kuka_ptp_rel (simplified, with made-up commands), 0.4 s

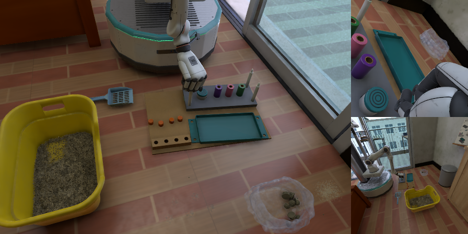R joints -3 59 126 -2 -51 -1, 513 75 95, 9 -11 -99, 87 50 3, 0, tips 50 92 145, 29 59 90, 7 57 90, -14 54 83, -31 54 78. Torso joints 24. Base. Camera 1289 -137 895, -61 11 -78, 14 99 4

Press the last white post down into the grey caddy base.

PTP_REL {A1 -0.06, A2 0.50, A3 -0.26, A4 0.25, A5 -0.13, A6 0.01}
SET_middle({middle_x 1.0, middle_y -1.3, middle_z 2.1})
